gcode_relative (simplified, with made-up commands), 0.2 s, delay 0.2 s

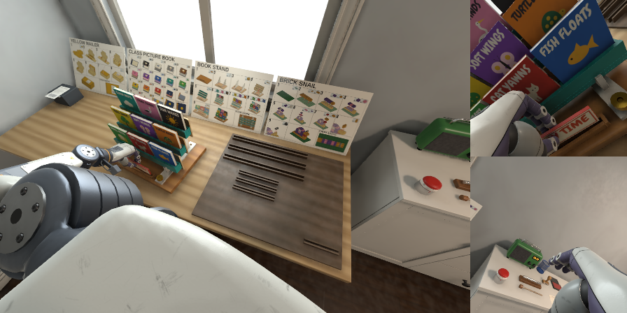R 502 -405 379, 53 0 -85, 85 0 53, 96, tips 15 -12 123, 21 106 124, 4 106 125, -13 107 122, -28 104 102. L 241 676 84, 11 9 -99, -98 -17 -12, 1, tips 15 -37 124, 24 -53 126, 6 -54 125, -10 -42 56, -22 -42 51. Base. Head 37 52. Camera 111 45 753, 49 36 -79, 60 -80 0

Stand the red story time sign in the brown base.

T2 G91 G1 X1.2 Y1.0 Z-4.0 A-0.3 B0.4 C0.0 S0.0
